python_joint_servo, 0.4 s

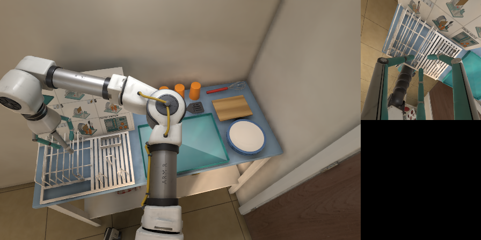R joints 107 4 -84 88 -78 98 -21, 418 152 192, 0 0 -100, 27 -96 0, 42, tips 0 -27 200, 24 14 200, -24 14 200. Torso joints 306. Base. Camera 100 -231 899, 54 -2 -84, 4 -100 5
arm.servo_j([1.860, 0.077, -1.460, 1.534, -1.359, 1.705, -0.365])
arm.gripper.move(0.042)
arm.move_thumb(0.000, -0.027, 0.200)
arm.move_index(0.024, 0.014, 0.200)
arm.move_middle(-0.024, 0.014, 0.200)
torso.move(0.306)
base.move(0.000, 0.000, 0.000)

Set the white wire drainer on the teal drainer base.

arm.servo_j([1.846, 0.080, -1.471, 1.543, -1.371, 1.691, -0.363])
arm.move_thumb(0.000, -0.028, 0.200)
arm.move_middle(-0.023, 0.014, 0.200)
